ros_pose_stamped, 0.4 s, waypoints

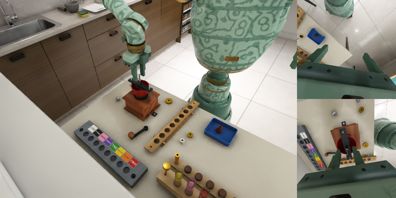R 311 -408 195, 0 0 -100, -84 54 -1, 36. L 362 181 308, 0 1 -100, 0 100 1, 110. Base. Camera 917 -271 654, -71 -12 -70, -13 99 -4
right_pose: {position: {x: 0.3113, y: -0.4079, z: 0.1951}, orientation: {x: -0.482, y: 0.876, z: -0.003, w: 0.001}}
right_gripper: {position: 0.0357}
left_pose: {position: {x: 0.3624, y: 0.1808, z: 0.3080}, orientation: {x: 0.000, y: -1.000, z: -0.003, w: 0.000}}
left_gripper: {position: 0.1100}
base: {forward: 0.0000, left: 0.0000, turn_left: 0.000}

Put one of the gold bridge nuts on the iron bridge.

right_pose: {position: {x: 0.3187, y: -0.3868, z: 0.2351}, orientation: {x: -0.483, y: 0.876, z: -0.003, w: 0.000}}
left_pose: {position: {x: 0.3621, y: 0.1810, z: 0.3081}, orientation: {x: 0.000, y: -1.000, z: 0.000, w: 0.000}}
